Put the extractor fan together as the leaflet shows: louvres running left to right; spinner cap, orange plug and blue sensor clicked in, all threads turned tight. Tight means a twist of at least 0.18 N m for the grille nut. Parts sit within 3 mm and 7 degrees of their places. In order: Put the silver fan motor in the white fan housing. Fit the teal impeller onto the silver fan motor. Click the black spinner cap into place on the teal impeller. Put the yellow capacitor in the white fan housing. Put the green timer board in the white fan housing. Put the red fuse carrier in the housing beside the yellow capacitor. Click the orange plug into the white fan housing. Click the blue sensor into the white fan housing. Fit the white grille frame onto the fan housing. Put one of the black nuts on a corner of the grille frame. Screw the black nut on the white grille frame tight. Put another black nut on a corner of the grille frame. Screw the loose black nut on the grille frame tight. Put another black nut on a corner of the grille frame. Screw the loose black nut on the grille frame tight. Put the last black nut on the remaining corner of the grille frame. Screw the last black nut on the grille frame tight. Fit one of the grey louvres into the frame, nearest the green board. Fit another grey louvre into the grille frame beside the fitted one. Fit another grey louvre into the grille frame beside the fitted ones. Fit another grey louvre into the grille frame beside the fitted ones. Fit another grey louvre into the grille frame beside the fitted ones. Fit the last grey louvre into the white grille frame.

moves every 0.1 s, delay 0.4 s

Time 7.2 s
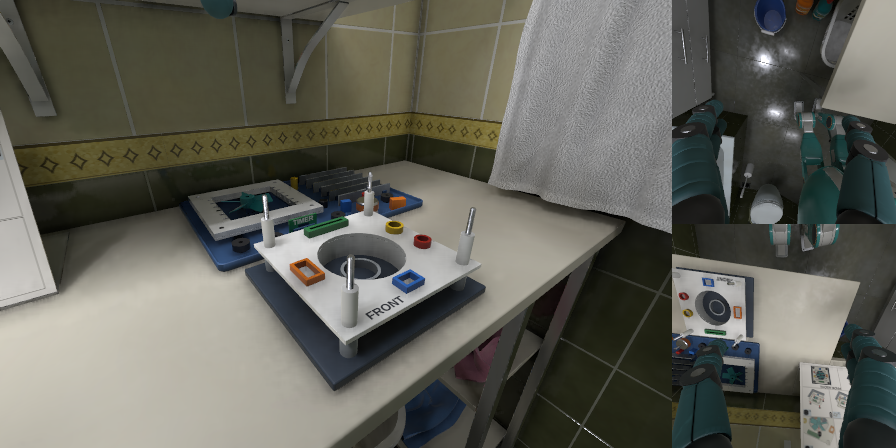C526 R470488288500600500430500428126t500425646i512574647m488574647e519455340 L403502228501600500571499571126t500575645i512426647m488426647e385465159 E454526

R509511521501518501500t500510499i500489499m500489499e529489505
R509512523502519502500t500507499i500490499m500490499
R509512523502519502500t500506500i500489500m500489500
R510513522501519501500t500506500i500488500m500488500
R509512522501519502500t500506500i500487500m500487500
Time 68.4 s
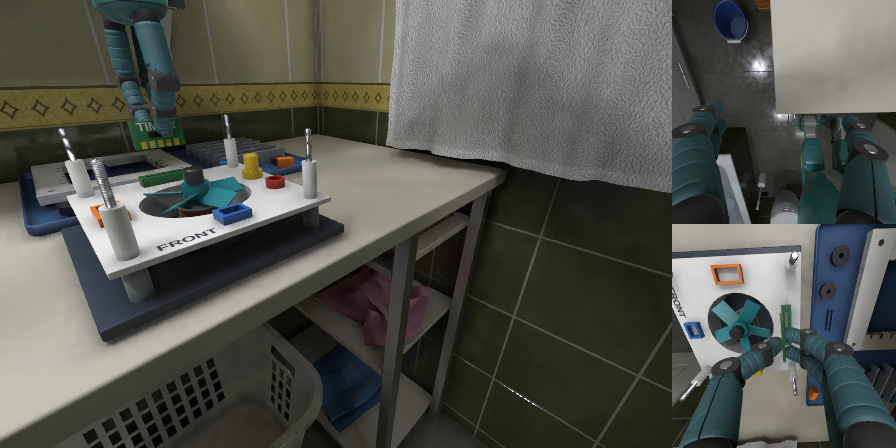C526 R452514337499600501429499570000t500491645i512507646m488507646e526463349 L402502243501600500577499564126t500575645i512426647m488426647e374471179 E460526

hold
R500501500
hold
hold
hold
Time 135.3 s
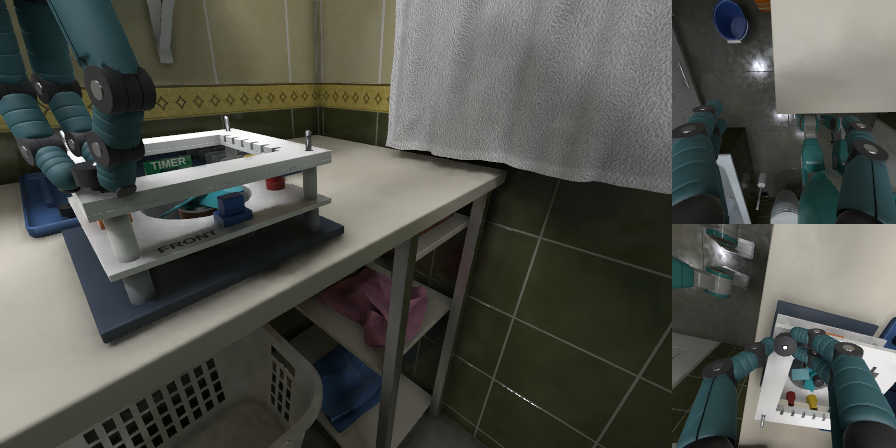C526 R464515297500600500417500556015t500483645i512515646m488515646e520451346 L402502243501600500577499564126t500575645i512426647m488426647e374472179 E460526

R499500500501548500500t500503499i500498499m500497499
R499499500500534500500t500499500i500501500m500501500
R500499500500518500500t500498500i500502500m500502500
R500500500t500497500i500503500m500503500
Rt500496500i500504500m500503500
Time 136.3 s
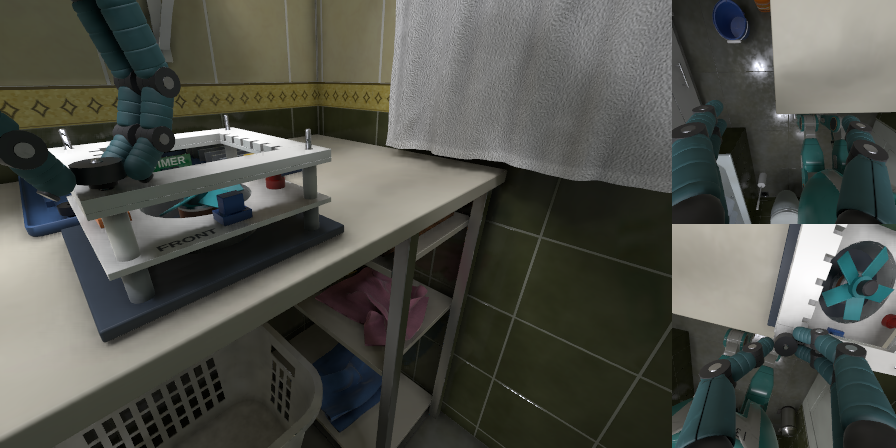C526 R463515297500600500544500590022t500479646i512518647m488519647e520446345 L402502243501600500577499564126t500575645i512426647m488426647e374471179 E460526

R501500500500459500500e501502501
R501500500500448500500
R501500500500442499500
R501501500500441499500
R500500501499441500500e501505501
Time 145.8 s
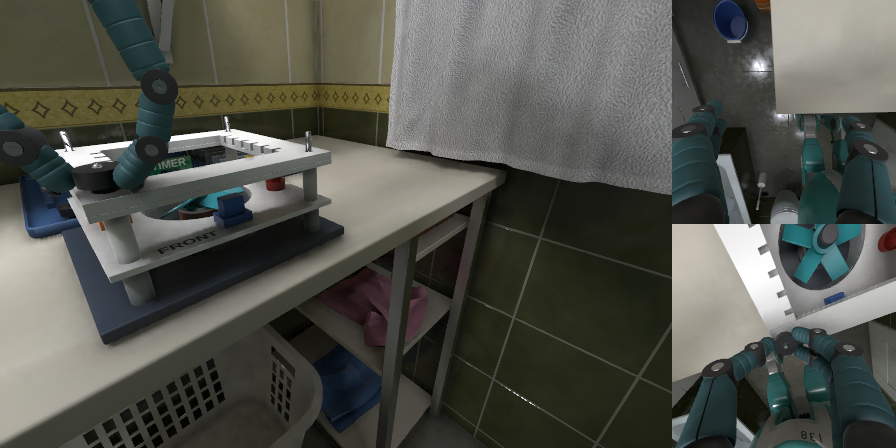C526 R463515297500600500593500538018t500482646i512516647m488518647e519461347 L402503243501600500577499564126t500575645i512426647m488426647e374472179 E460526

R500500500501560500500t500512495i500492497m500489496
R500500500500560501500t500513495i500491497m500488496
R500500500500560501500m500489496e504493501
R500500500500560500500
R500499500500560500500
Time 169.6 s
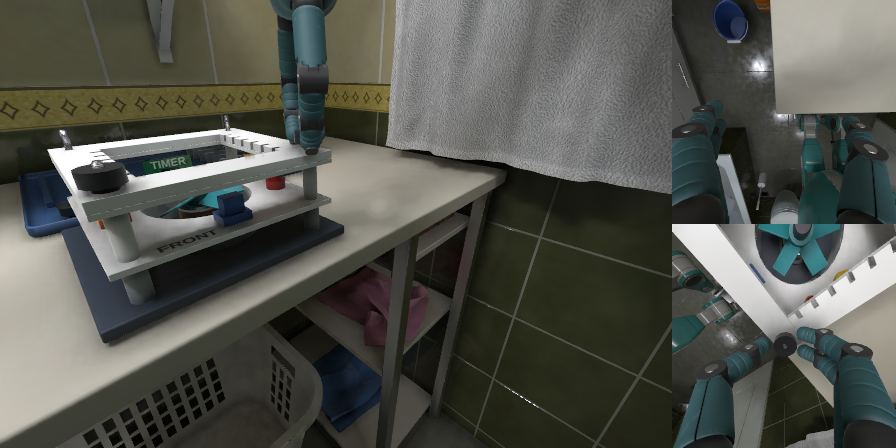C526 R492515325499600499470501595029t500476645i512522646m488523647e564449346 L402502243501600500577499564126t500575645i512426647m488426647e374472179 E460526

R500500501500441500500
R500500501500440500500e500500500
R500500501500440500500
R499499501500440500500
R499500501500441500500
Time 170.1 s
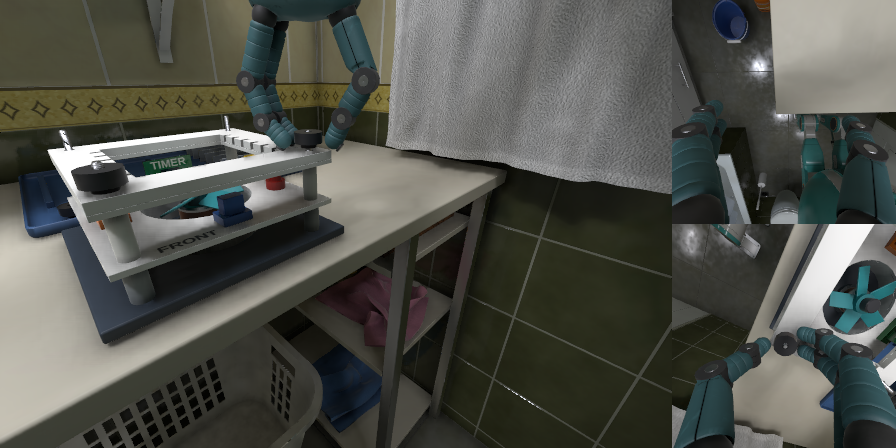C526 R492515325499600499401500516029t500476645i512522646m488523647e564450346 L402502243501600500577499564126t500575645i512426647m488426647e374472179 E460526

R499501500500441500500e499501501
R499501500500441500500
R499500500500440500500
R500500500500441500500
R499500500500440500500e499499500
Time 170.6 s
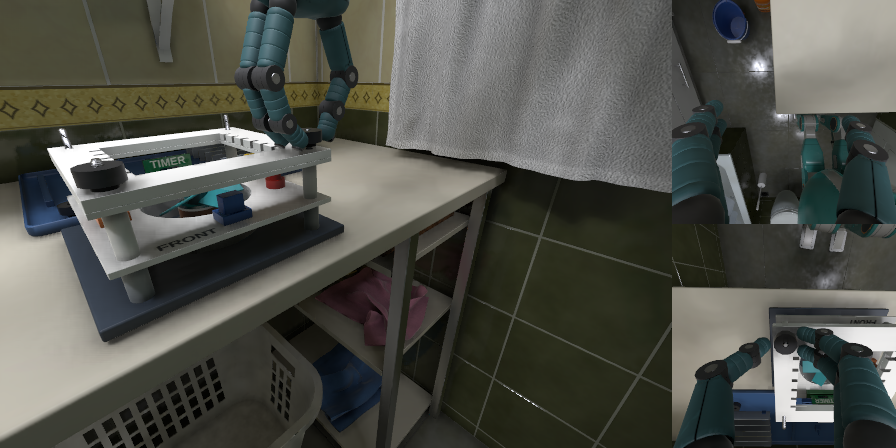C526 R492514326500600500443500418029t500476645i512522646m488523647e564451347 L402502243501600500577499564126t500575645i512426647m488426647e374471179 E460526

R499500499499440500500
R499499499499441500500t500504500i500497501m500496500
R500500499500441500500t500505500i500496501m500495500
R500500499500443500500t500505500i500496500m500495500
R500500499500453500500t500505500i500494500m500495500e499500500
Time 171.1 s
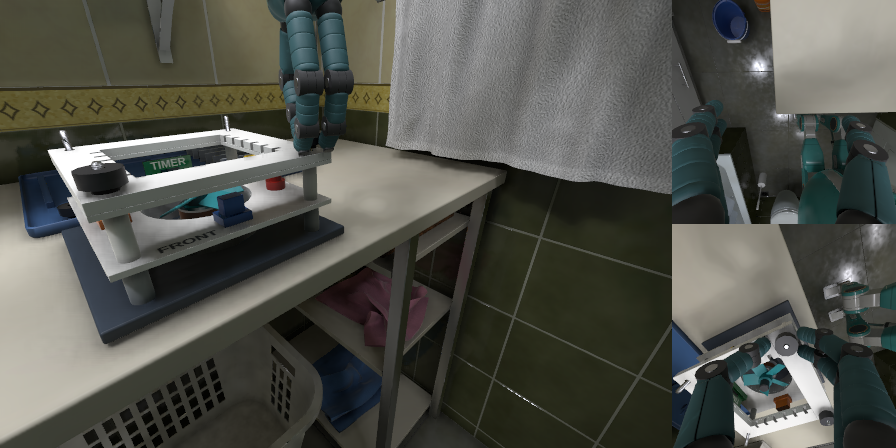C526 R491515326500600500549500413029t500476645i512522646m488523647e563452347 L402502243501600500577499564126t500575645i512426647m488426647e374472179 E460526

R500500500500468500500t500505500i500494500m500495500
R500500500500494500500t500501500m500500499
R500500501500519500500t500504498i500497498m500496498
R500501501500540500500t500509496i500495497m500493497
R500500501500553500500t500510496i500495497m500492498e499497499
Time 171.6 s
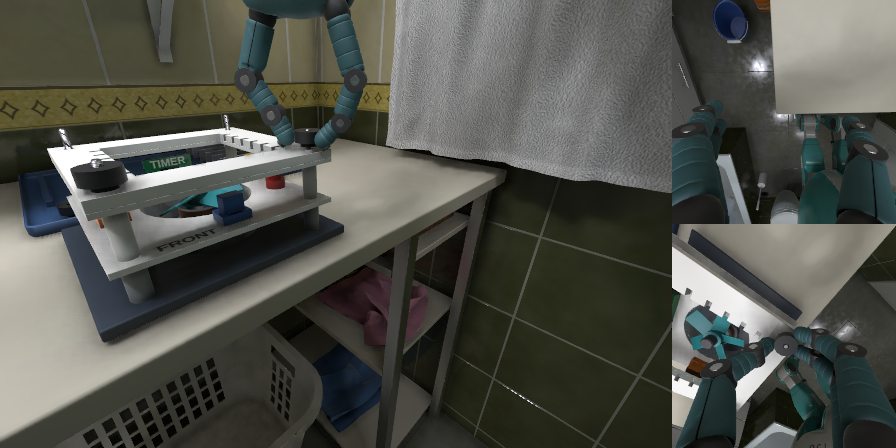C526 R491514325500600500600500497019t500482646i512518647m488518647e563453347 L402502243501600500577499564126t500575645i512426647m488426647e374472179 E460526

R500500501501559500500i500494498
R500500500501560500500t500510497i500493498m500491498
R500500500500559500500t500511496i500492497m500490497
R500500500500560500500t500512495i500491497m500490496e500496499
R500500500501560500500
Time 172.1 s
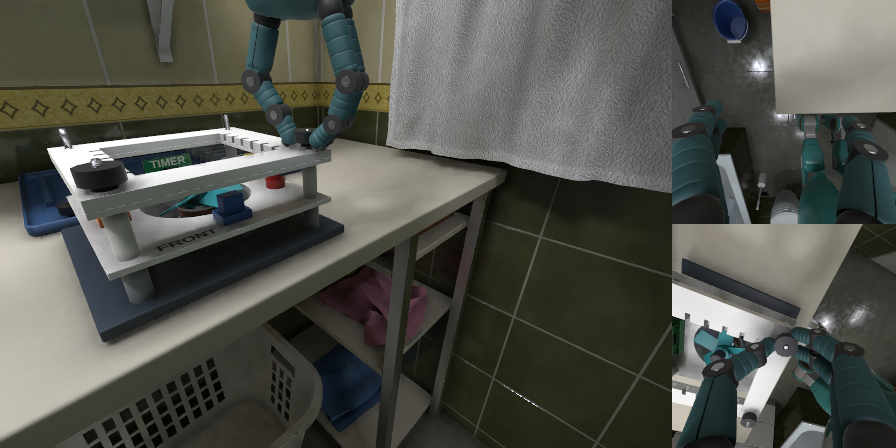C526 R491514326500600500590500457016t500483645i512516646m488517646e563453347 L402502243501600500577499564126t500575645i512426647m488426647e374471179 E460526

R501500500501560500500
R500500500501560500500
R500500500501560500500e500495499
R500499500501560500500
R500499500500559500500
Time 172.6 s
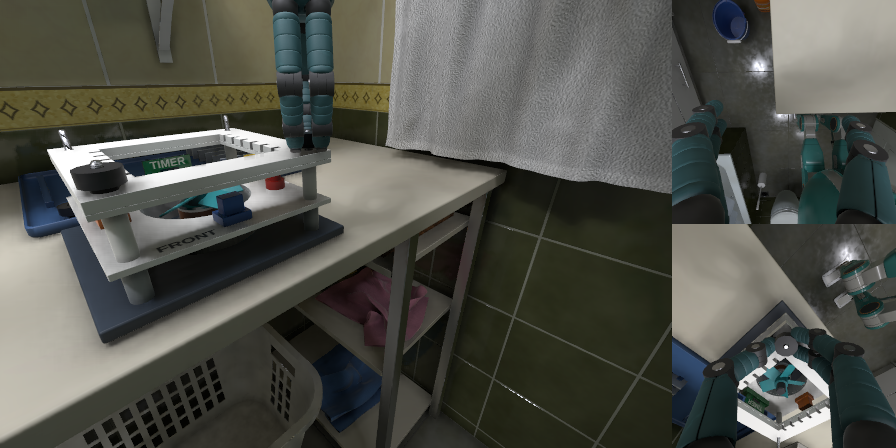C526 R492515326500600500500500400015t500484645i512516646m488516646e563452347 L402502243501600500577499564126t500575645i512426647m488426647e374472179 E460526

R500500500500560501500
R500500500501560500500
R499500500501560500500e500497500
R499500500501560500500
R499499500501560500500
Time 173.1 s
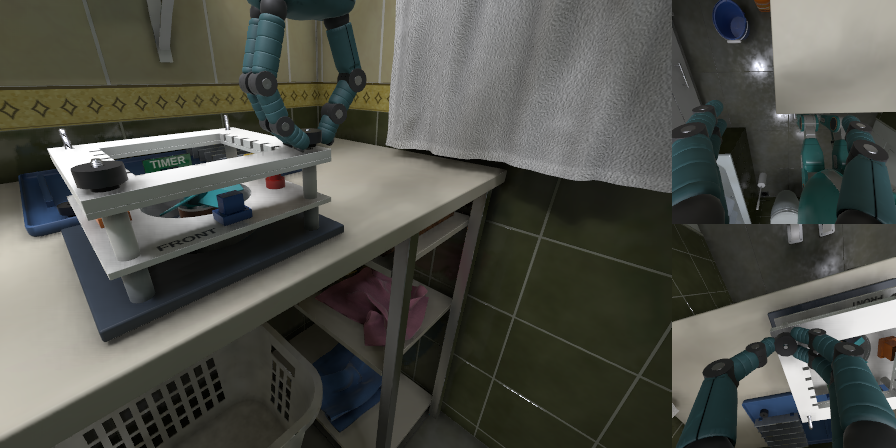C526 R492515326501600500410500456015t500484645i512515646m488516646e564450347 L402502243501600500577499564126t500575645i512426647m488426647e374472179 E460526

R499500500500560500500e498496499
R499500500500560500500
R499499500501560500500
R499500500501559500500
R499500500501559500500
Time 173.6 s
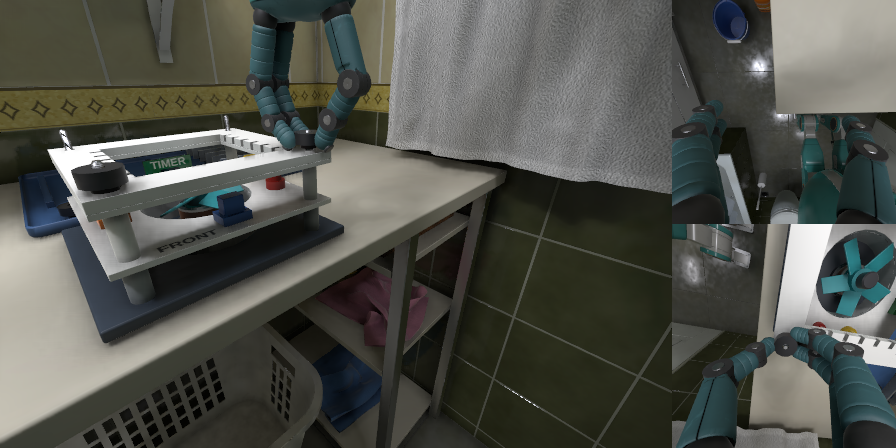C526 R492515325500600500421500561015t500483645i512515646m488516646e563450347 L402502243501600500577499564126t500575645i512426647m488426647e374472179 E460526

R499500501500559500500e499495499
R499500501500558500500t500510496i500494498m500493498
R499499501501548500500t500503499i500498499m500498499
R500499500501534500500t500499500i500501500m500501500
R500500500500518500500t500498500i500502500m500502500
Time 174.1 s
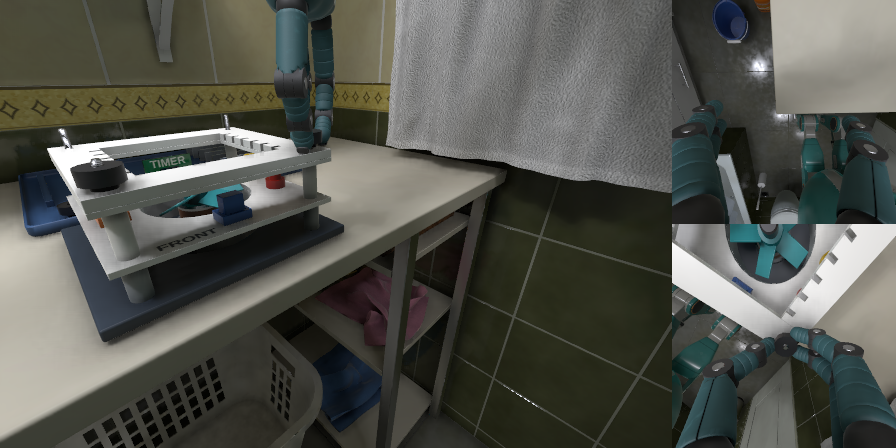C526 R491515325500600500520500598015t500483645i512515646m488516646e563449346 L402502243501600500577499564126t500575645i512426647m488426647e374471179 E460526

R500500500500506500500t500497500i500503500m500503500
Rt500496500i500504500m500504500
Rt500496500i500506500m500504500
Rt500497500i500504500
R500500500500498500500
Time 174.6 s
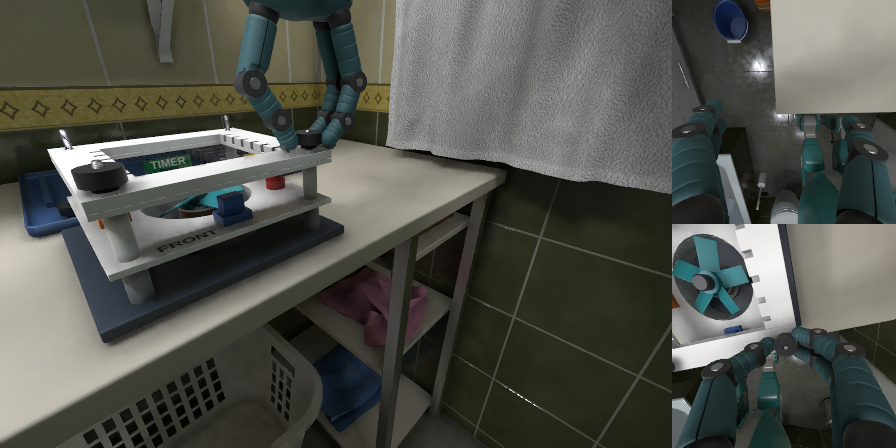C526 R491515325500600500582500558019t500482645i512516646m488518646e563448346 L402502243501600500577499564126t500575645i512426647m488426647e374472179 E460526

R500500500500488500500
R500500500500474500500
R501500499499459500500
R501500499499447500500
R501500500499442500500e502500500
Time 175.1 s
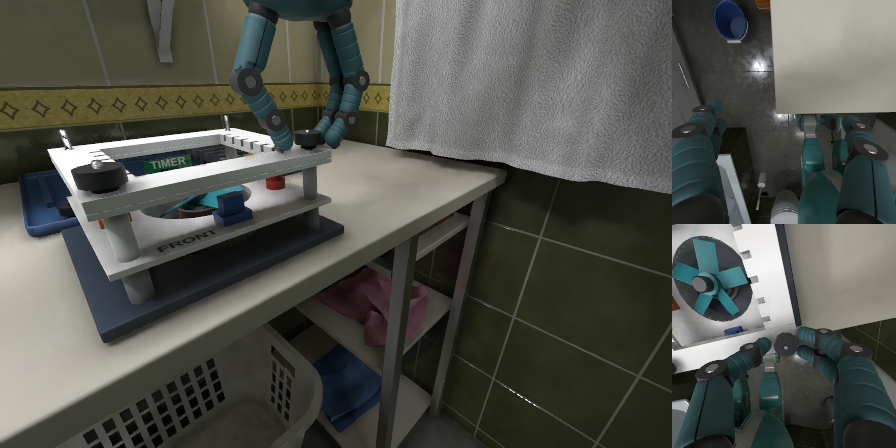C526 R491515325500600500582500558028t500477645i512522646m488522646e563448346 L402502243501600500577499564126t500575645i512426647m488426647e374472179 E460526

R501500500500441500500
R501500500500440500500
R501501500499440500500
R501500501499440500500e500499499
R501500501500440500500
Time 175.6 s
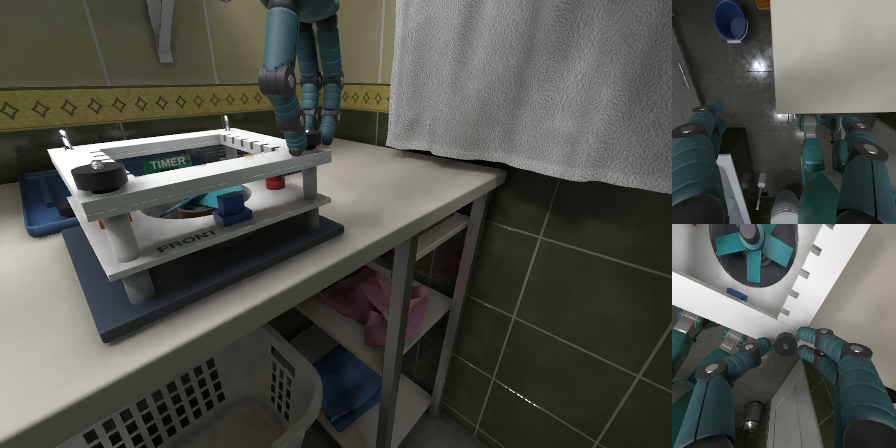C526 R492515325500600500516500599029t500477645i512522646m488522646e563449346 L402502243501600500577499564126t500575645i512426647m488426647e374472179 E460526

R500499501500440500500
R500500501499441500500
R500500501499441500500
R500500501500440500500e501500500
R500500501500440500500
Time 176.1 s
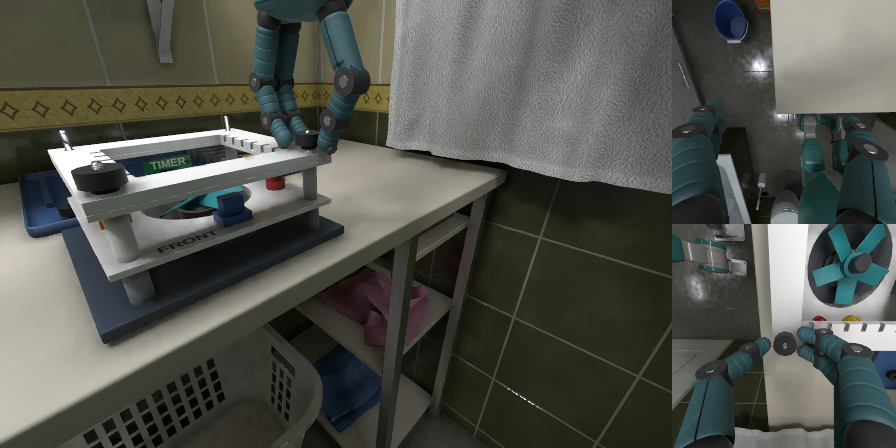C526 R492515325500600500418500557029t500477645i512522646m488522646e564449346 L402502243501600500577499564126t500575645i512426647m488426647e374472179 E460526

R500500501500441500500
R499500501499441500500
R499500500499440500500e497500500
R499500500500440500500
R499500500500440500500
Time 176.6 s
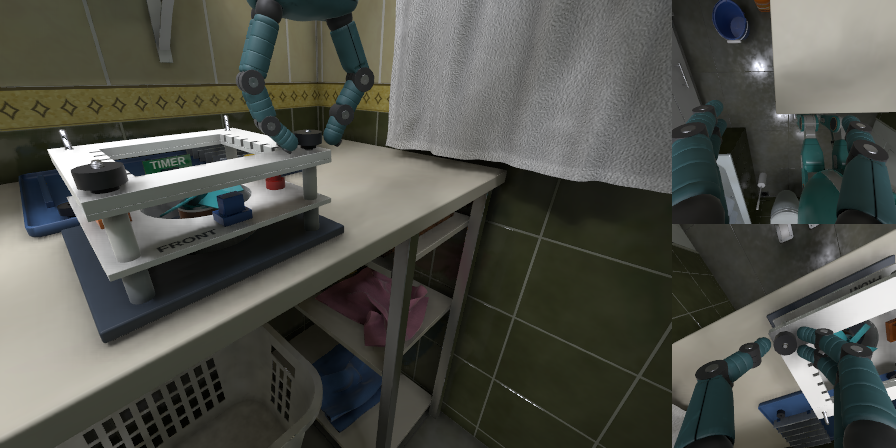C526 R492515326500600500413500452029t500477645i512522646m488522646e564450346 L402502243501600500577499564126t500575645i512426647m488426647e374472179 E460526

R499500500500440500500
R499500500500440500500e497500500
R499500499500440500500
R499499499499440500500t500504500i500496500m500496500
R500500499499440500500t500505500
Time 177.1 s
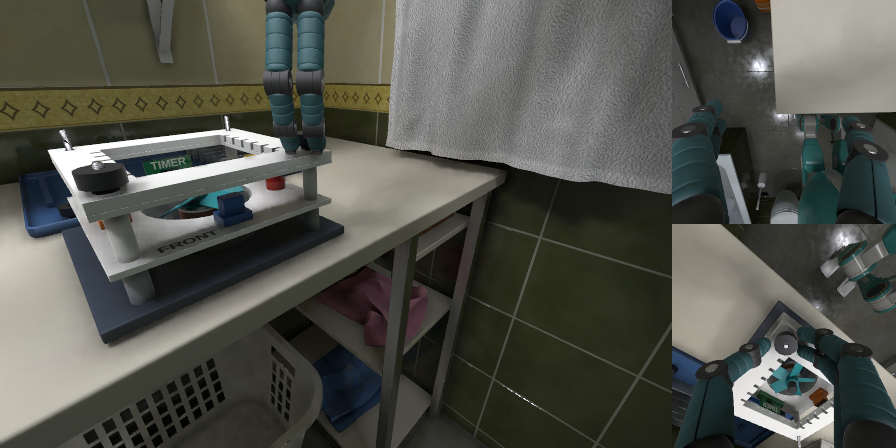C526 R492515326500600500505500400029t500477645i512522646m488522646e564452347 L402502243501600500577499564126t500575645i512426647m488426647e374472179 E460526

R500500499500442500500t500505500i500495500m500495500
R500500499500453500500t500505500i500495500m500495500e499499500
R500500500500468500500t500505500i500495500m500495500
R500500500500494500500t500501500i500499500m500499500
R500500501500519500500t500505497i500496498m500496498
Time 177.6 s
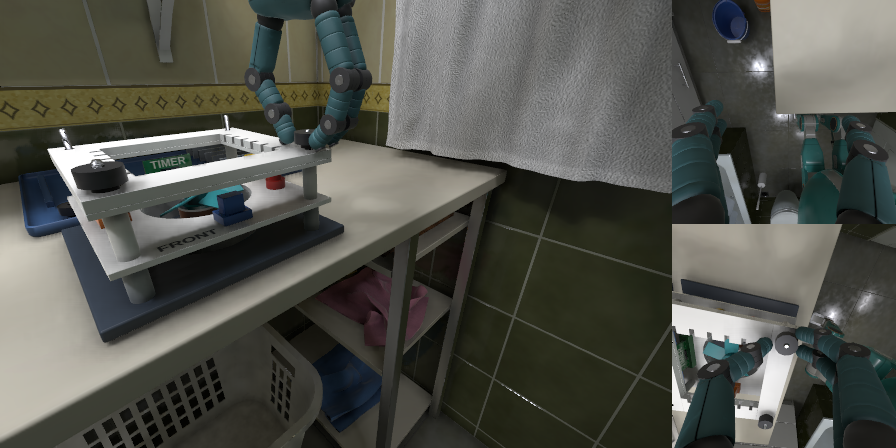C526 R491514326500600500592500461023t500480645i512520646m488520646e563453347 L402502243501600500577499564126t500575645i512426647m488426647e374472179 E460526

R500500501500540500500t500510496i500493497m500493497
R500500501501554500500t500509496i500494497
R500500501501559500500i500494498e500495499
R500500500500560500500t500509497m500492498
R501499500500560500500t500510496i500493498m500491497
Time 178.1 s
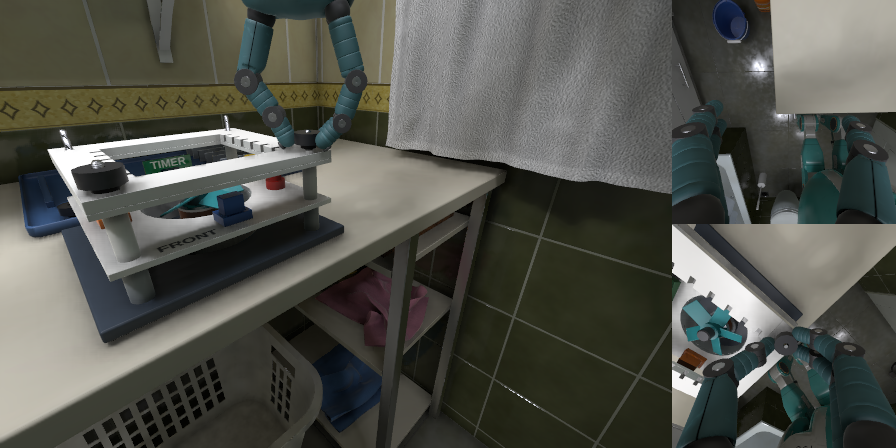C526 R491515326500600500600500495017t500483646i512517647m488517647e563453347 L402502243501600500577499564126t500575645i512426647m488426647e374472179 E460526

R501500500501560500500t500511496i500491497
R501500500501559500500t500512495m500490497
R500500500500559500500e501496499
R500500500500559500500m500491497
R500499500501559500500
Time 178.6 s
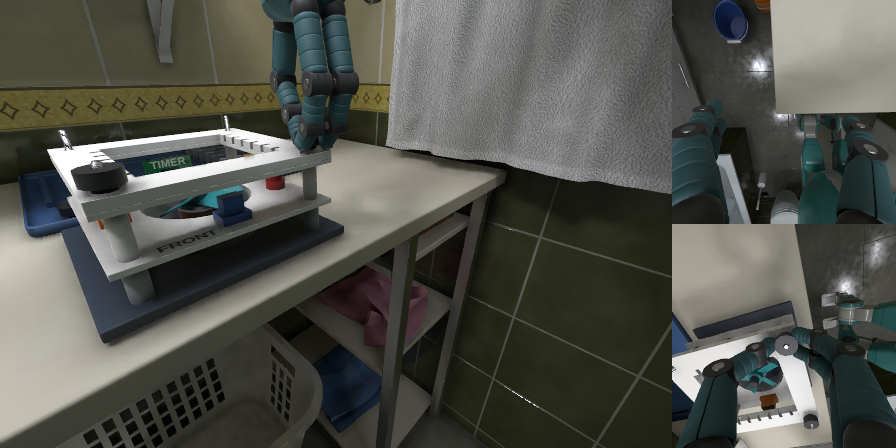C526 R491515326500600500544500410016t500484645i512516646m488516646e563452347 L402502243501600500577499564126t500575645i512426647m488426647e374472179 E460526

R500500499501560500500
R500500499501560500500e500498500
R500500500500560500500
R499500500500559500500
R499499499501559500500e500497500
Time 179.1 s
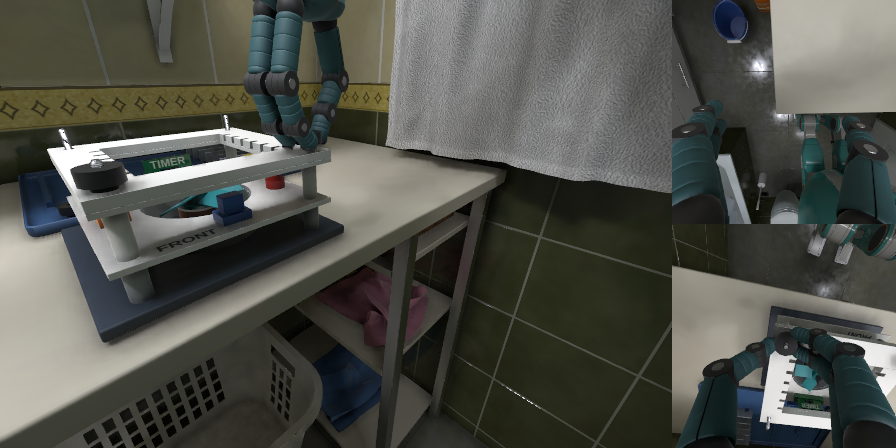C526 R492515326500600500439500421015t500484645i512516646m488516646e564451347 L402502243501600500577499564126t500575645i512426647m488426647e374472179 E460526

R499500499501560500500
R499500500501560500500
R499500500500560500500e499496499
R499500500500560500500
R499499500501560500500
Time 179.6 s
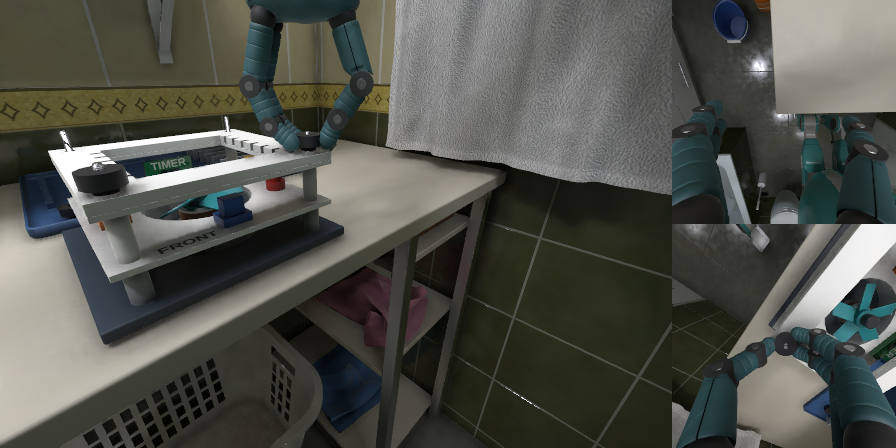C526 R492515325500600500402500519015t500484645i512515646m488516646e564450347 L402503243501600500577499564126t500575645i512426647m488426647e374472179 E460526

R499500500501559500500
R499500500501559500500
R499500501500559500500e499496499
R499500501500558500500t500509496i500494498m500493497
R499499501501547500500t500503499i500498499m500498499
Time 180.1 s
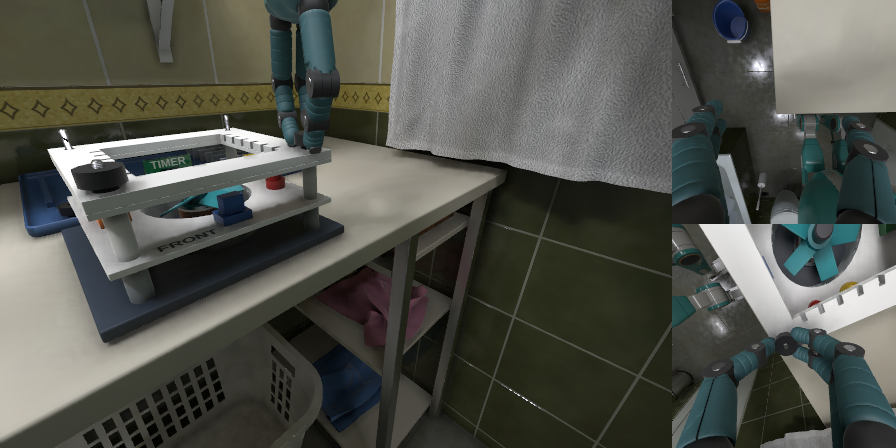C526 R492515325500600500474500597015t500484645i512515646m488516646e563449346 L402502243501600500577499564126t500575645i512426647m488426647e374472179 E460526

R499500501501534500500t500499500i500501500m500501500
R500500500500518500500t500498500i500502500m500502500
R500500500500506500500t500497500i500503500m500503500
Rt500496500i500504500m500504500
Ri500504500
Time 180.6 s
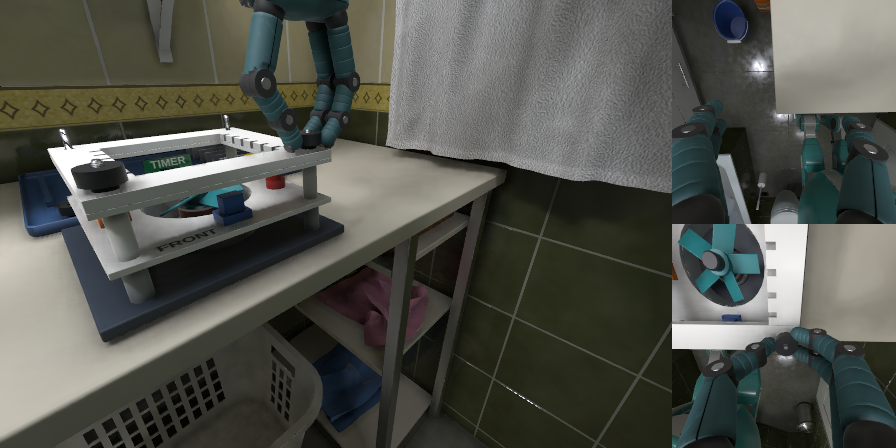C526 R491515325500600500570500571016t500483645i512516646m488516646e563448346 L402502243501600500577499564126t500575645i512426647m488426647e374472179 E460526

hold
R500500500500498500500t500498500
R500500500500487500500i500501500
R500500499500474500500
R501500499499459500500i500501500e502500500
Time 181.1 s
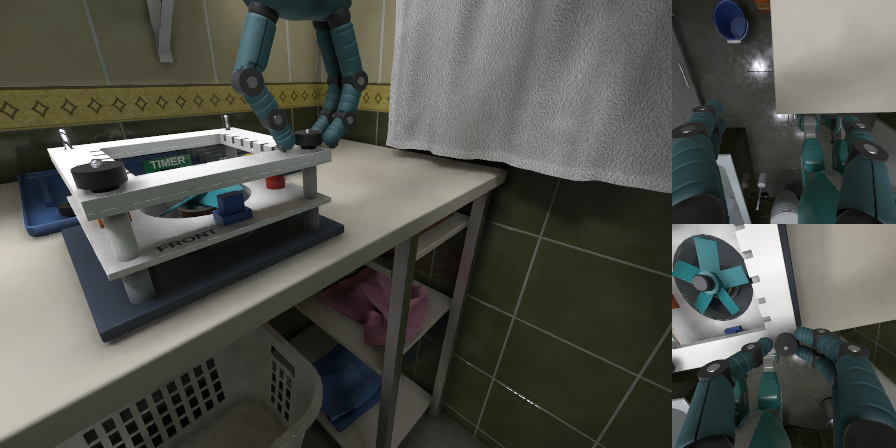C526 R491515325500600500581500559025t500479645i512520646m488521646e563448346 L402502243501600500577499564126t500575645i512426647m488426647e374472179 E460526

R501500500499447500500
R501500500500442500500m500501500
R501500500500441500500e502501500
R501500500499440500500
R501499500499440500500
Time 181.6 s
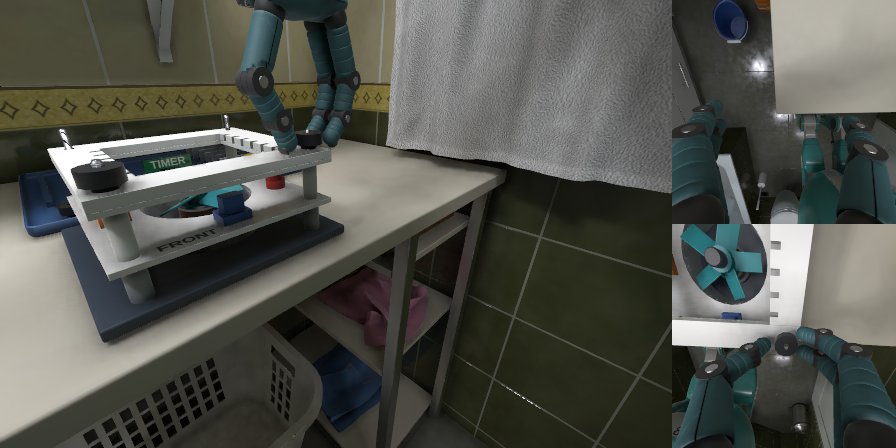C526 R491515325500600500554500584028t500477645i512522646m488522646e563448346 L402502243501600500577499564126t500575645i512426647m488426647e374471179 E460526

R501500501499441500500e502501500
R501500501500440500500
R500500501500440500500
R500500501500441500500e500500500
R500500501499441500500
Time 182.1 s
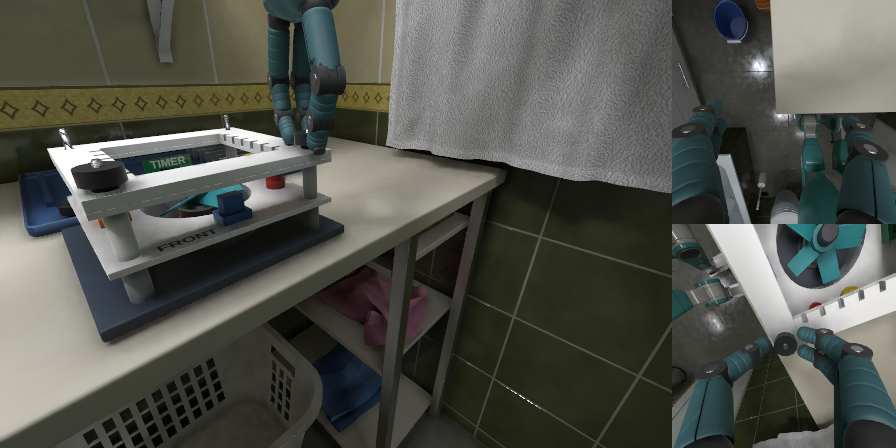C526 R492515325500600500449500586029t500477645i512522646m488523647e563449346 L402502243501600500577499564126t500575645i512426647m488426647e374472179 E460526

R500500501499440500500
R500500501500440500500
R499500501500441500500e499499500
R499500500500441500500
R499499500500440500500
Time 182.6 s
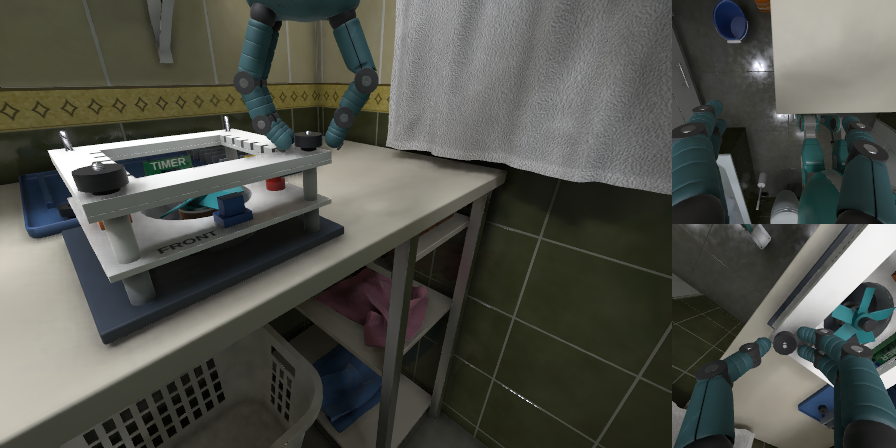C526 R492515326500600500400500492029t500477645i512522646m488523647e564450346 L402502243501600500577499564126t500575645i512426647m488426647e374472179 E460526

R500500500499440500500
R499500501499440500500
R499500500500441500500e499502501
R499500499500440500500
R499500499500440500500
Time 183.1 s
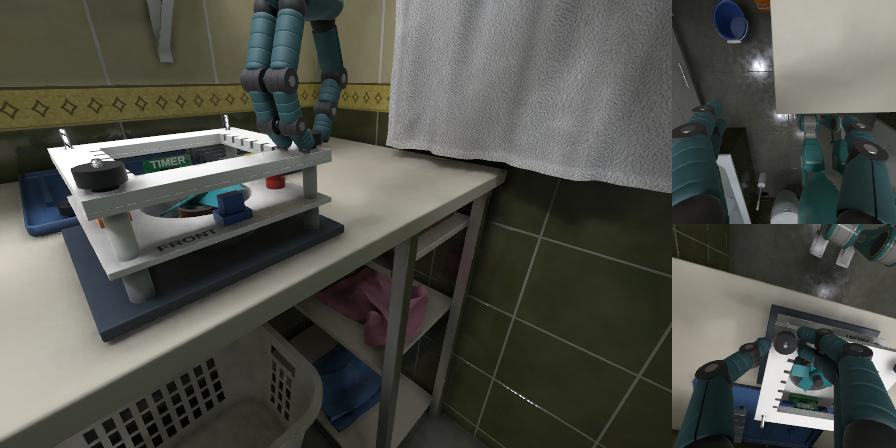C526 R492514326500600500463500407029t500477645i512522646m488523647e564451347 L402502243501600500577499564126t500575645i512426647m488426647e374472179 E460526

R499500500500441500500t500504500i500497500m500496500e497500500
R500500499500440500500t500505500i500496500m500495500
R500500499499443500500m500495500
R500500499499453500500t500505500i500496500m500495500
R500500500500468500500t500505500i500496500m500495500
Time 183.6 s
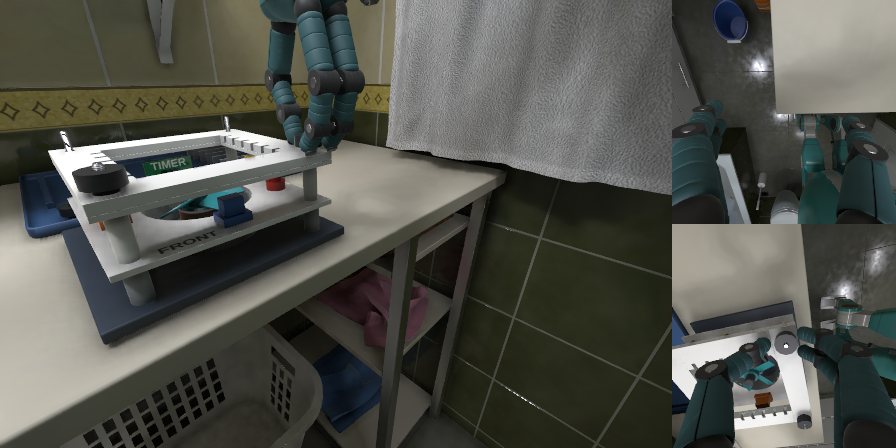C526 R491515326500600500568500426029t500477645i512522646m488523647e563453347 L402503243501600500577499564126t500575645i512426647m488426647e374472179 E460526

R500500500501494500500t500502500i500496500m500501500
R500500501500519500500t500502499i500499500m500498499e500496499
R500500501500540500500t500507497i500496499m500494498
R500500501500554500500t500510496i500495498m500491497
R500500500501559500500i500494498m500491497
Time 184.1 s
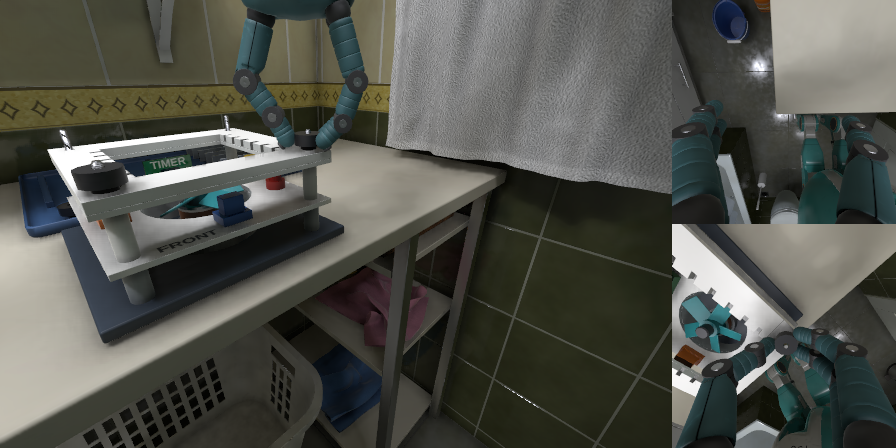C526 R491515325500600500600500509018t500482646i512518646m488517647e563454347 L402502243501600500577499564126t500575645i512426647m488426647e374472179 E460526

R500500500501559500500t500510496i500494498m500490497e500495499
R501500500500559500500t500511495i500493497m500489496
R501500500500559500500t500512495i500492497
R500500500501560500500
R500499500501560500500
